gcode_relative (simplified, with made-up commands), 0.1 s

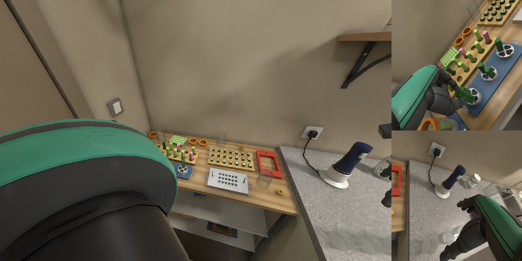R 561 -93 300, 0 0 -100, 100 0 0, 96, tips 15 -12 123, 21 106 124, 4 106 125, -13 107 122, -28 104 102. L 165 622 138, -1 0 -100, -97 -24 0, 4, tips 15 -34 124, 15 -62 126, 7 -44 66, -10 -41 59, -21 -40 54. Base. Head 51 34. Camera 59 68 612, 52 64 -57, 78 -63 -1

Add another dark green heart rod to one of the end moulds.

T2 G91 G1 X0.1 Y0.6 Z-6.8 A0.0 B0.1 C-5.9 S0.0
